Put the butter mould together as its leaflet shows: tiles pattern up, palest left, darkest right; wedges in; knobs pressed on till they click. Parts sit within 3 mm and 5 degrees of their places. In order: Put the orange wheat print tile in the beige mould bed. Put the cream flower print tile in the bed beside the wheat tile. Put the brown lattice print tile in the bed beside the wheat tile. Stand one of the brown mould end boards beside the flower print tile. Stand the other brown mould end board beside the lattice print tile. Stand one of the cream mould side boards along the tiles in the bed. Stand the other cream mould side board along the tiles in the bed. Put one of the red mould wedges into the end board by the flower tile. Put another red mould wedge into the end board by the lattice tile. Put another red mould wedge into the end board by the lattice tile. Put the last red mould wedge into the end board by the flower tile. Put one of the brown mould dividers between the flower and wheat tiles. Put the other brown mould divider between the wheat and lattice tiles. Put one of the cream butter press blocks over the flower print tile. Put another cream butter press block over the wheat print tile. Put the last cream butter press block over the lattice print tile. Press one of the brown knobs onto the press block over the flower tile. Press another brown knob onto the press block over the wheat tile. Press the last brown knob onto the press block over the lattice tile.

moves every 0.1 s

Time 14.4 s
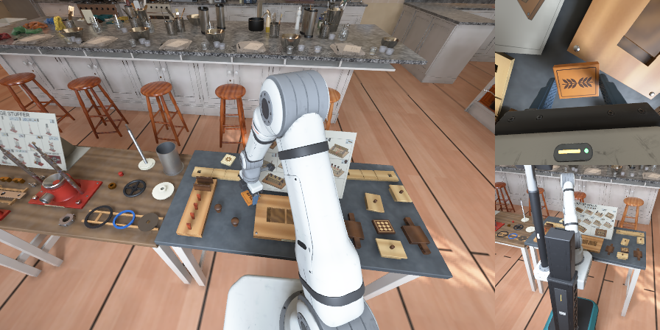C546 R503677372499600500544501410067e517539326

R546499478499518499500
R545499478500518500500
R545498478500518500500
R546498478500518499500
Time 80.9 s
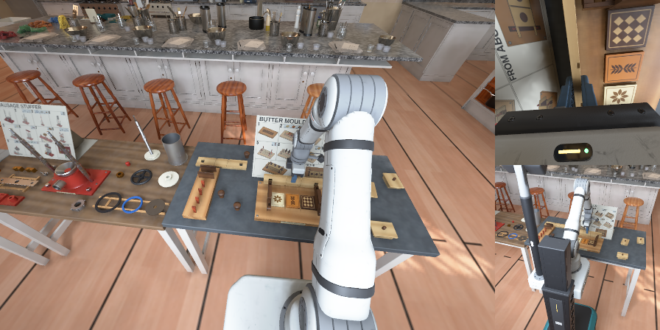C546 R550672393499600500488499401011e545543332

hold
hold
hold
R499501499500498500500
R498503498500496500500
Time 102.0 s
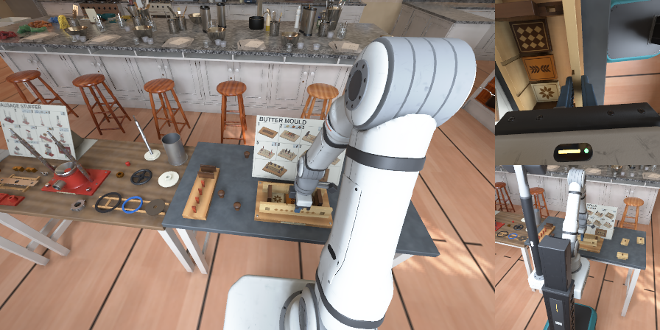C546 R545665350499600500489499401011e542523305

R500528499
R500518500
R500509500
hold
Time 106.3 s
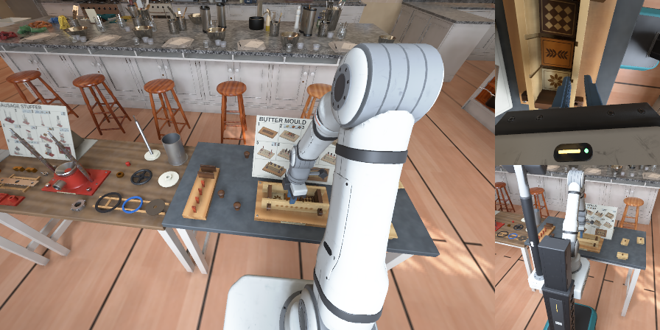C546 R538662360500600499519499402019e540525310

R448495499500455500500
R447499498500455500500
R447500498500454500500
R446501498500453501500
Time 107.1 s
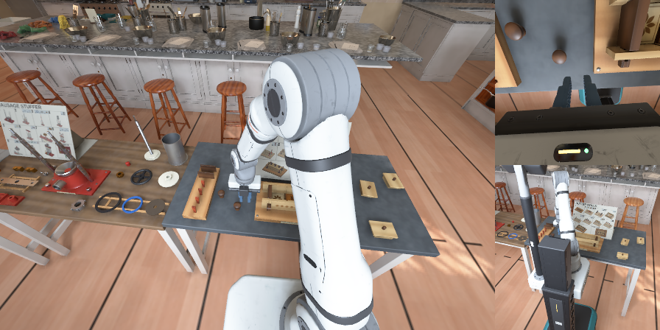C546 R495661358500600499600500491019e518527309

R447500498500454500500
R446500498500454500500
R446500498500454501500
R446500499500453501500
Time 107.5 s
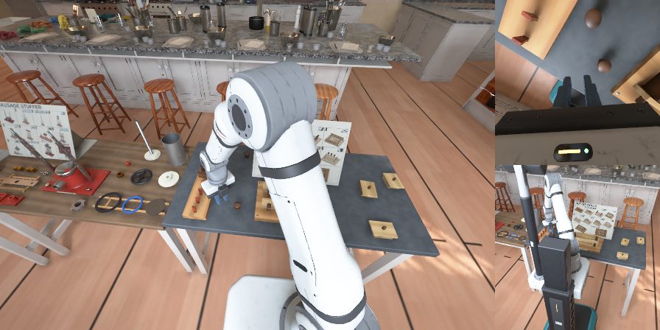C546 R470661357501600500577500563019e506531309

R447501499500454501500
R448502498500456500500
R454506498500460500500
R461510499500466501500
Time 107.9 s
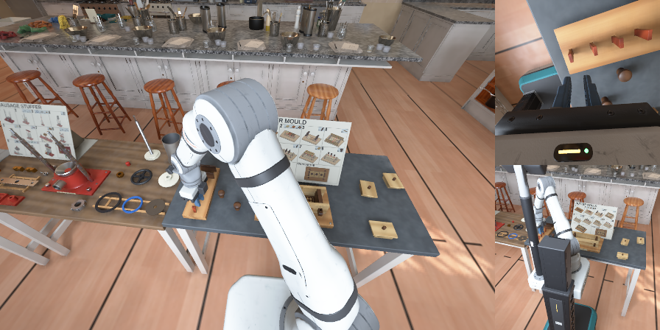C546 R451663357501600500531500595019e494537309

R477514499499479501500
R491514500499491500500
R498508500
hold
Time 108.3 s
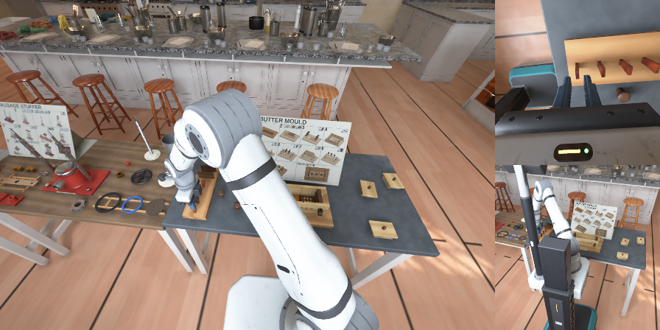C546 R444668356501600499512501599019e489541311

hold
R501500500
hold
hold
R500508500
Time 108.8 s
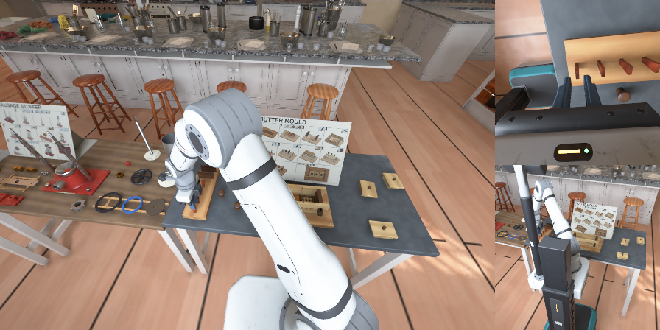C546 R444668356500600499512501599019e489541311

R500516500501500501500
R500518500
R500515500500500500500
R500509500
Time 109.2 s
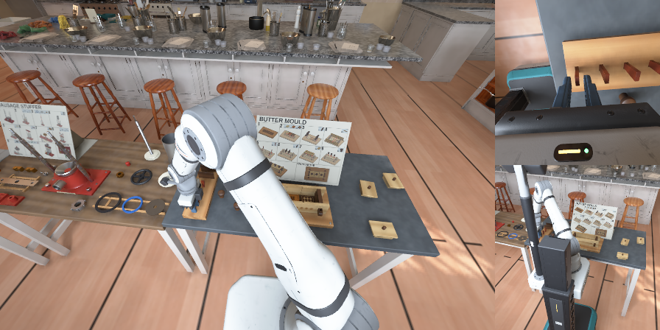C546 R444674356500600500512500599019e487545314

hold
hold
R500499500500500500480
R500500500
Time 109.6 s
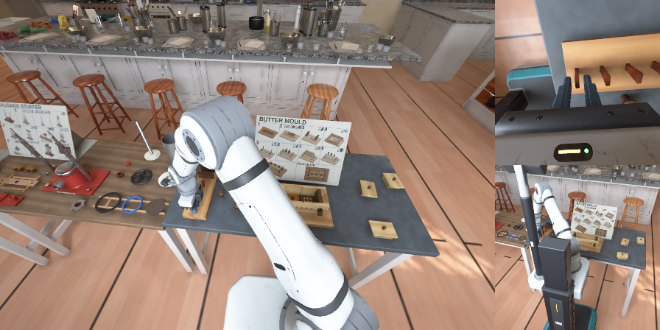C546 R444676356500600500512500599018e487545314

hold
hold
hold
hold
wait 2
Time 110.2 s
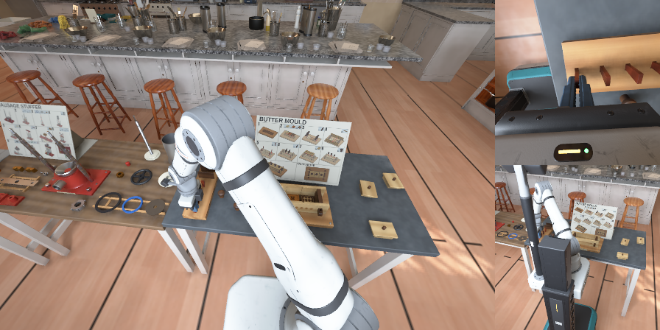C546 R444676356500600499512500599005e487545314

R500492500
R501483500
R504474500500502500500
R509471500500505500500
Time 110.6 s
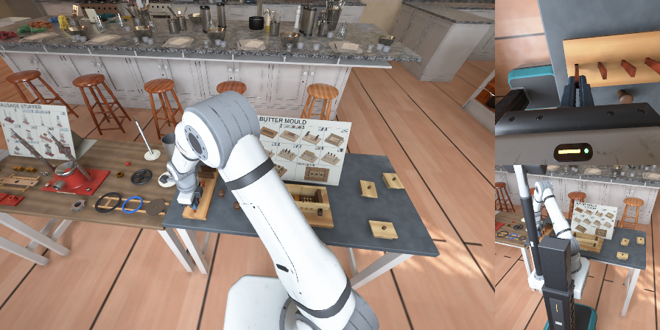C546 R445669356500600500513500599005e489542312

R523474500500514500500
R538480500500523500500
R547488500500528500500
R550494500500529500500
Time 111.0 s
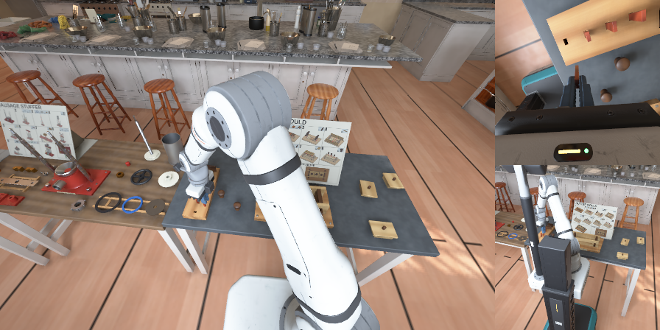C546 R459660357499600500541500591005e500533308

R551497501500530499500
R551497501499531499500
R550497500500530500500
R550498500500530500500
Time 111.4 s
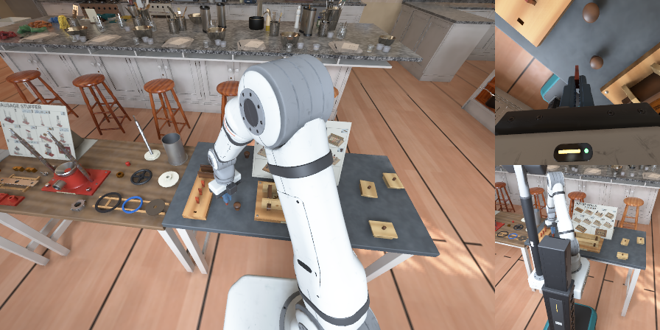C546 R478659357500600499573501568005e511528307

R550498500500530499500
R551497501500530499500
R550497500500530499500
R548498500500529500500
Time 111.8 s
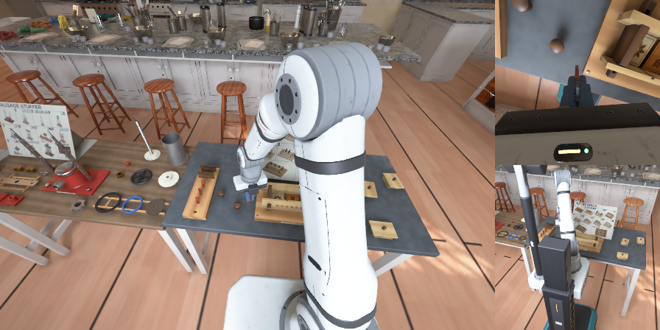C546 R502658357499600500597501524005e522524306

R544499500500526500500
R538500501500522499500
R525504500500515499500
R513507500500508499500
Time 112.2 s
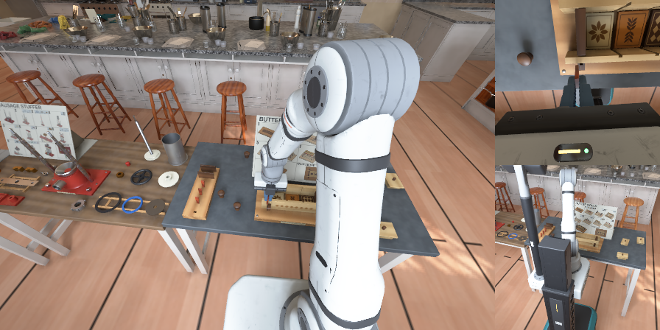C546 R518659358499600500600501491005e529523306

R505505500
R502501500500501500500
hold
hold
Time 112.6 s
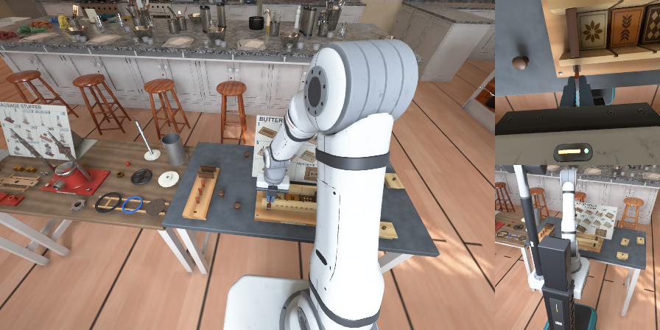C546 R520660358500600500599500488005e530524307

R499502503
R500504504
R500504503
R500503501
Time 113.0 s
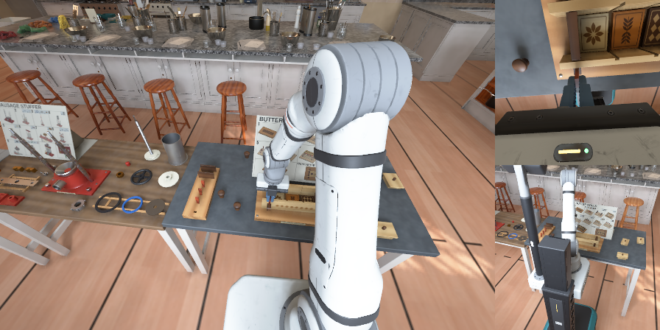C546 R520661359500600500599500488005e530525308

R500503500
R500503500
R500503500
R500503499
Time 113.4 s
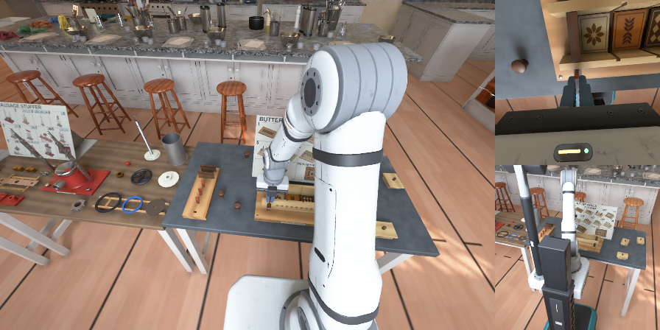C546 R520662359500600500599500488005e530525309

hold
hold
hold
R500505500
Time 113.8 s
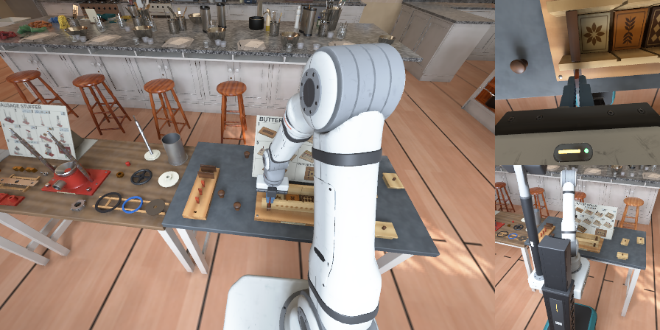C546 R520663359500600500599500488005e530525310

R500510500
R500511500
R500508500
R500504500
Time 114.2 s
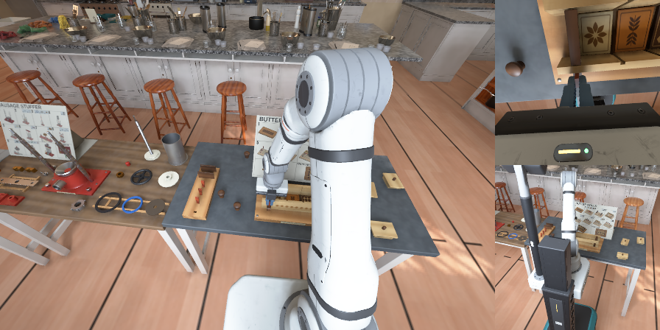C546 R520667359500600500599500488005e529527313

hold
hold
hold
R500500500499500500510
hold
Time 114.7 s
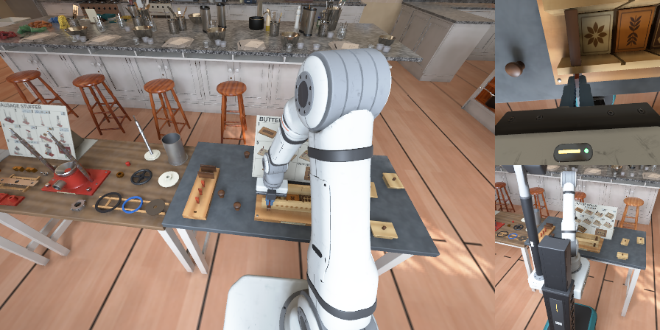C546 R520667359500600499599500488005e529528314

R500500500500500500500
hold
hold
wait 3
R500491500
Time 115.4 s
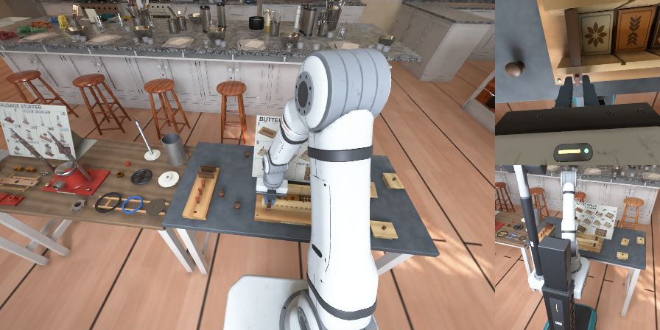C546 R520667359500600499599500488015e529528314

R498483500500499500505
R485482501500491500500
R470487503500482500500
R457493506500474500500
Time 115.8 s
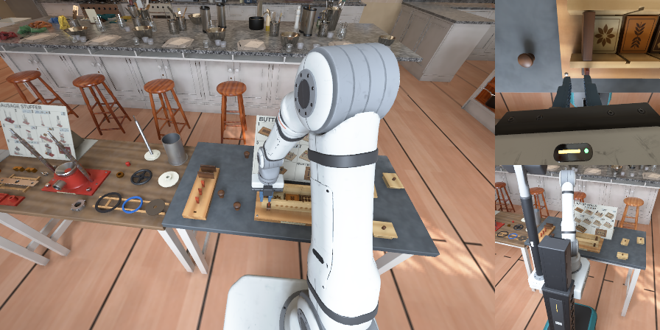C546 R515661359500600499600500497020e526525309

R450498507500469500500
R447500507500467500500
R445500507500467500500
R445500507500467501500
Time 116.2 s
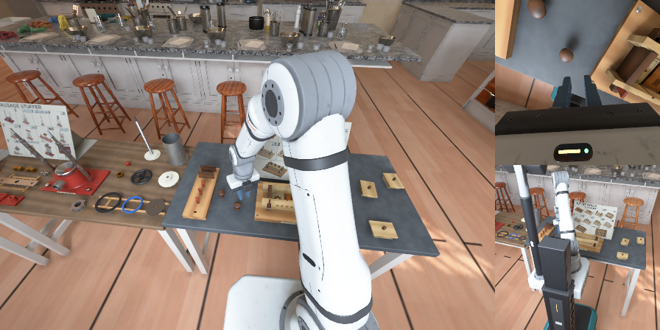C546 R491660362501600500588500547020e516528310

R446500506500467501500
R446500507500467501500
R446500507500467500500
R446501507500467500500
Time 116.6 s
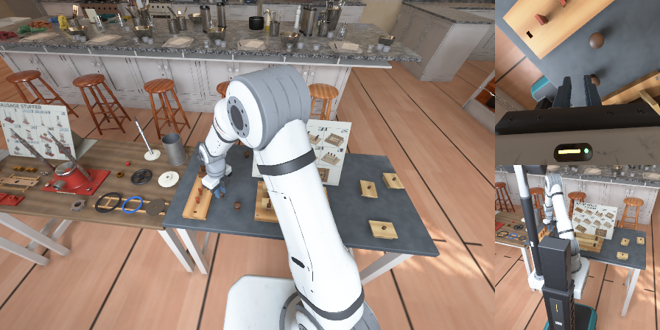C546 R468660365501600499555500583020e504534312

R448502507500468501500
R454508506500472501500
R462514505500477501500
R477517503500487500500
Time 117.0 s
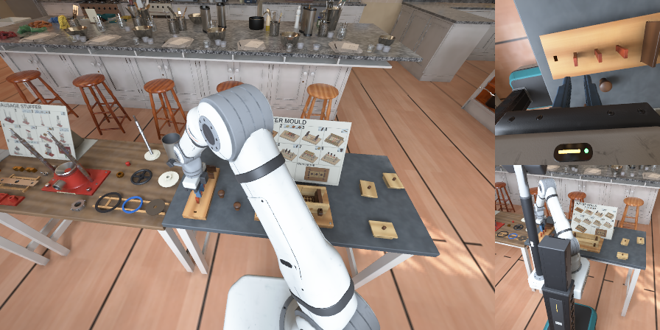C546 R449663367500600499520501598020e492542315

R491515501500495500500
R499508500
R501503500
hold
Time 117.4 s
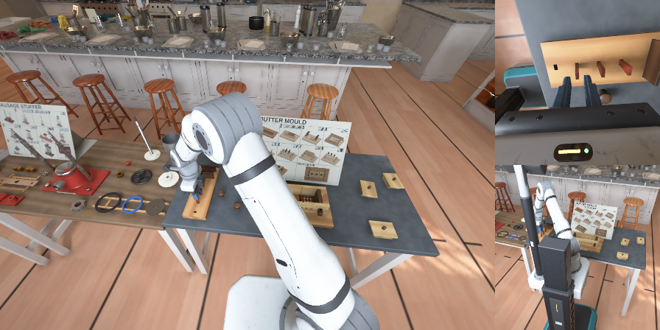C546 R445668367501600499511501599020e490545317

hold
R500507500
R500515500
R500518500
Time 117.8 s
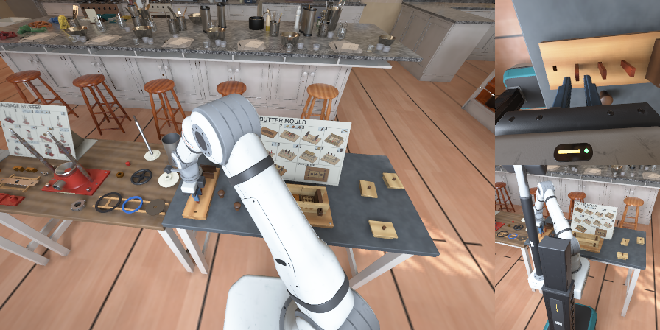C546 R445671368500600499512501599020e489547318

R500516500
R500509499
hold
hold
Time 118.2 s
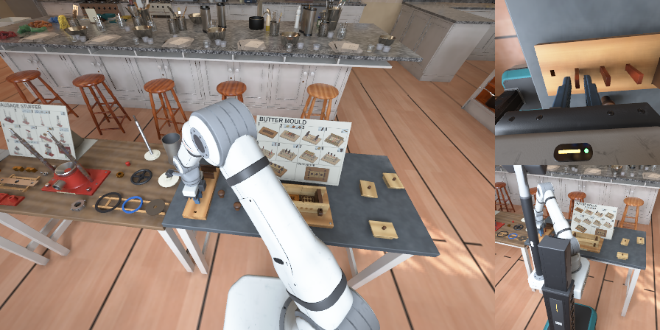C546 R445676367500600499512501599020e488549319

R501500500500500501480
hold
hold
hold
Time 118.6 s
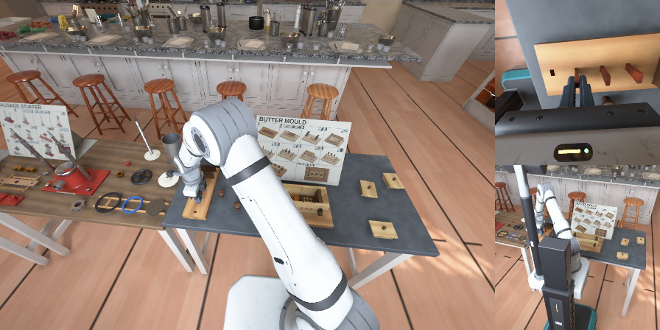C546 R446676367500600499512501599006e488549319

hold
hold
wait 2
R500491500
R500481500
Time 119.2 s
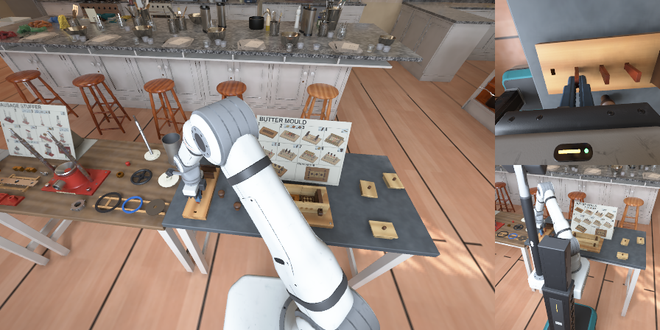C546 R446673367500600499512501599005e489548319

R501470500
R503463499500502499500
R511456498500504499500
R520454497500507500500
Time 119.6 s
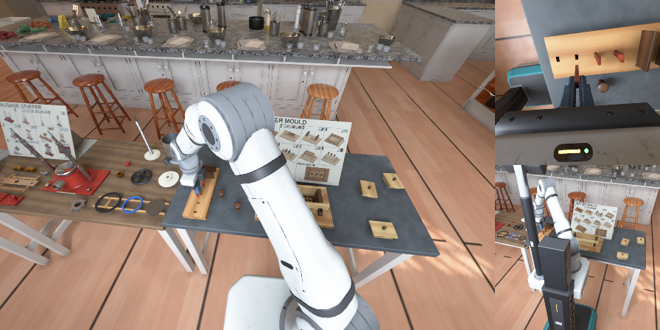C546 R449657367500600500516500599005e494540313

R534461496500512500500
R544473494500516500500
R550485494500518500500
R552494493500518500500
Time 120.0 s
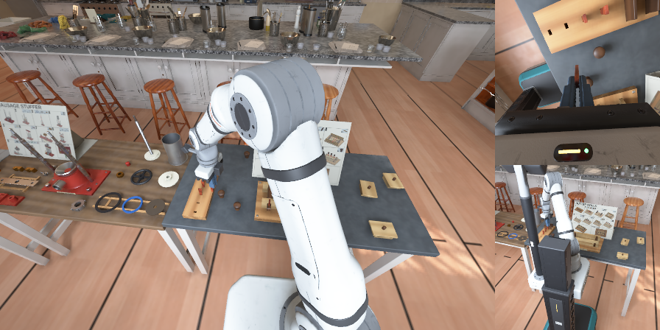C546 R465647365499600500535500594005e507529306

R553499493500519499500
R554500493499520499500
R555500493499520500500
R555500492500519500500
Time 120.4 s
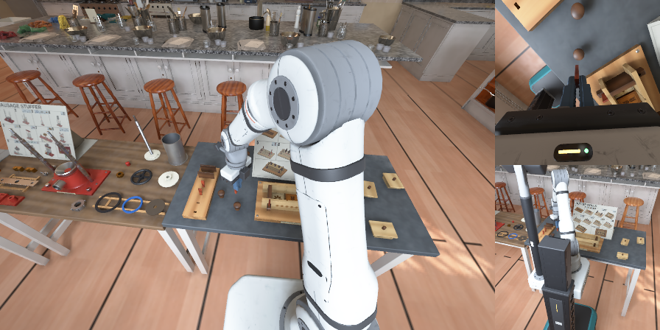C546 R488646362499600499561501579005e519523302

R555499492500519499500
R554499493500519499500
R554500494500519499500
R554501493500519499500
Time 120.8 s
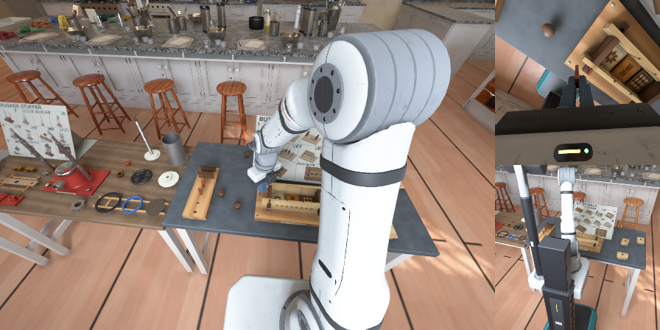C546 R514646359499600500583501556005e529520298

R554500493500519499500
R554500493500520499500
R555499493500520499500
R555500493500519499500
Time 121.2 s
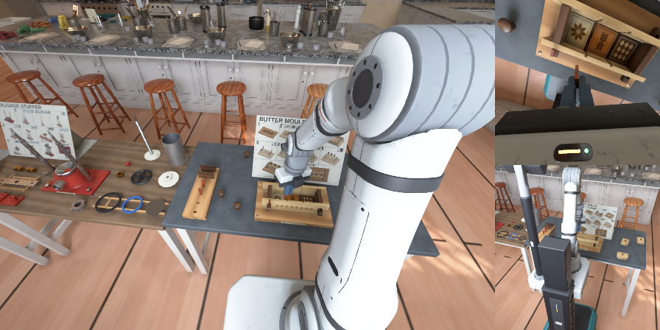C546 R538646356499600500596501529005e538518295

R554500493500519499500
R553501494500519499500
R553505494500519499500
R551512494500518500500
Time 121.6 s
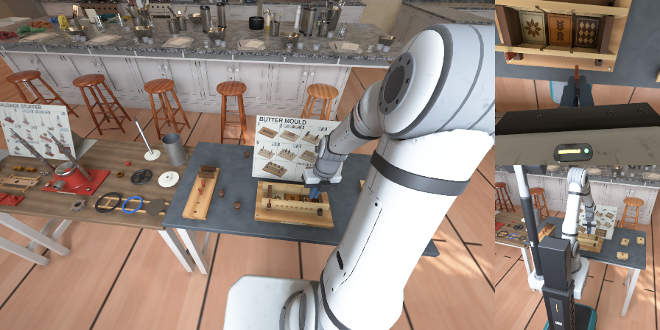C546 R560648353499600500600501502005e546518294

R542521496500515500500
R530528497500510499500
R516526499500505499500
R506519500500502499500
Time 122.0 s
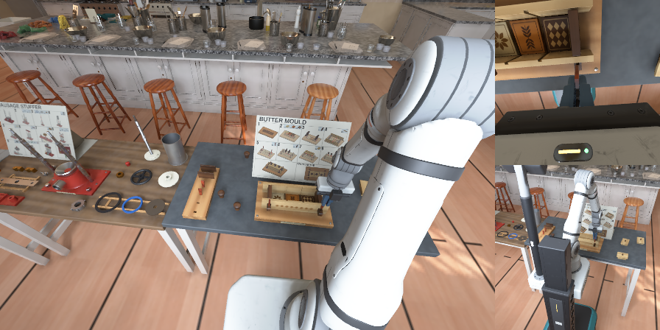C546 R571658352499600500599501488005e554522301

R501509500
hold
hold
R500502502
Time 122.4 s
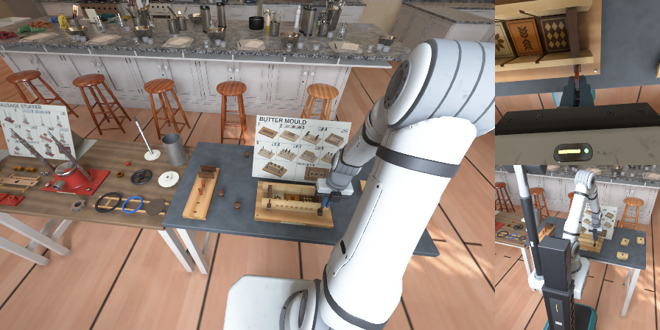C546 R571660352500600500599500488005e555523304

R500505503
R500505502
R500503500
R500502500
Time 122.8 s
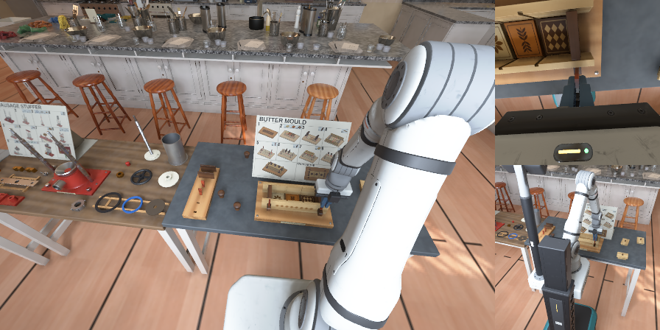C546 R571662353500600500599500488005e555524305

R500503500
R500503500
R500503500
hold
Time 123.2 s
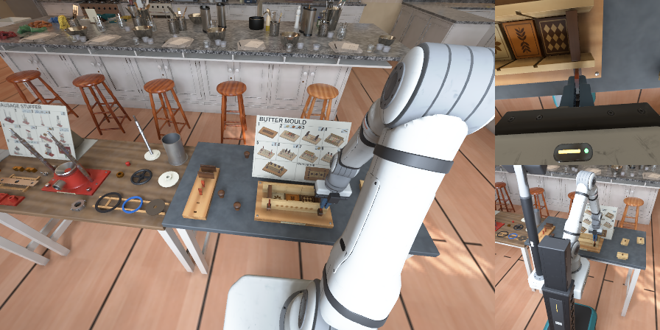C546 R572663353500600500599500488005e556525306

hold
hold
R500506500
R500512500
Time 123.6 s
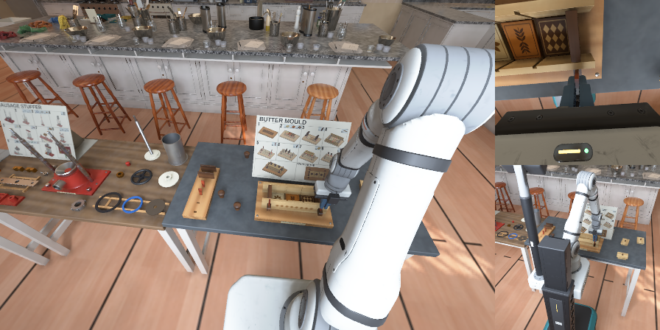C546 R572665353500600500599500488005e556525308

R500513500
R500511500
R500509500
R500507501
